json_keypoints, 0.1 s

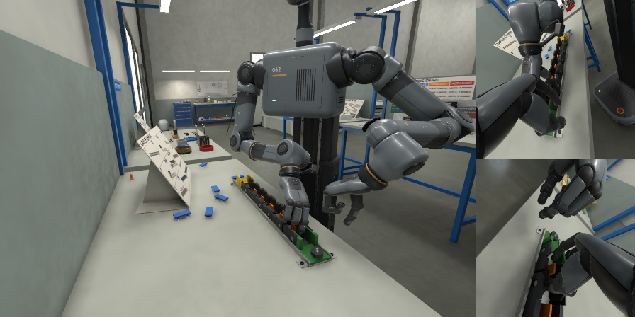R 380 141 38, 18 -9 -98, 71 71 6, 24, tips 16 19 124, 26 74 125, 6 44 75, -13 40 67. L 349 254 87, 0 -4 -100, 0 100 -4, 12, tips 17 -26 123, 25 -66 125, 6 -44 75, -13 -40 67. Base. Camera 935 404 410, -74 -62 -27, -63 77 -3
{"right": {"points": [358.4, 151.7, 155.2, 364.1, 125.3, 36.2, 395.0, 156.2, 38.9], "thumb": [16.3, 18.8, 123.7], "index": [26.0, 74.4, 124.8], "middle": [5.6, 43.7, 74.6], "ring": [-13.1, 39.9, 66.6]}, "left": {"points": [347.9, 259.4, 206.4, 348.6, 270.2, 85.9, 348.5, 238.2, 87.2], "thumb": [17.1, -26.3, 123.1], "index": [25.2, -65.9, 124.9], "middle": [5.6, -43.7, 74.7], "ring": [-13.1, -40.4, 66.7]}, "base": [0.0, 0.0, 0.000]}

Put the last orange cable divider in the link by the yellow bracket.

{"right": {"points": [358.4, 152.3, 160.9, 363.8, 125.6, 41.9, 395.3, 157.1, 44.7], "thumb": [16.4, 17.8, 123.7], "index": [25.6, 75.2, 124.7], "middle": [5.6, 43.7, 74.2], "ring": [-13.1, 39.9, 66.7]}, "left": {"points": [347.9, 259.3, 206.4, 348.6, 270.3, 85.9, 348.4, 238.0, 87.3], "thumb": [17.2, -26.4, 123.1], "index": [25.0, -65.8, 124.9], "middle": [5.6, -43.3, 74.5], "ring": [-13.3, -39.9, 66.1]}}
